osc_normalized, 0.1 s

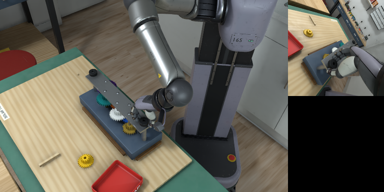R 449 -316 1011, 0 0 -100, -50 -87 0, 32, tips 13 17 104, 20 62 105, 5 61 105, -8 34 55. Base. Camera 1004 -264 1730, -67 -6 -74, -10 99 1

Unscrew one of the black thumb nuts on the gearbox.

[0.000, 0.000, 0.000, 0.000, 0.000, 0.000, 0.42, 0.000, 0.000, 0.000, 0.000, -0.010, 0.000, 0.000, -0.013, 0.000, 0.000, 0.000, 0.000, 0.000, 0.000, 0.000]
